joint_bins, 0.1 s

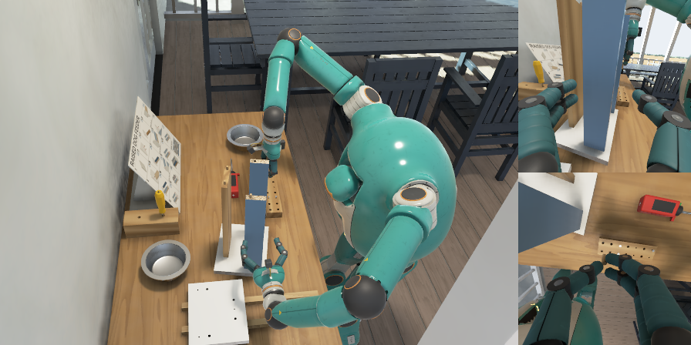R joints 124 66 -110 128 -74 64 -23, 351 -158 227, 0 0 -100, 17 -99 0, 2, tips 0 -11 145, 12 9 147, -12 7 146. L joints 87 70 -121 97 41 65 120, 421 140 209, 6 -100 2, -100 -6 4, 80, tips 0 49 145, 12 -48 147, -12 -47 146. Torso joints 477. Base. Camera 576 954 1283, -12 -72 -68, -99 13 4

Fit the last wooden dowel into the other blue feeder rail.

137 131 131 123 140 136 126 1 128 128 128 128 128 128 128 128 128 128 128 128 129 128 128 128 162 128 128 128 128 128 128 128 128 128 128 128 128 128
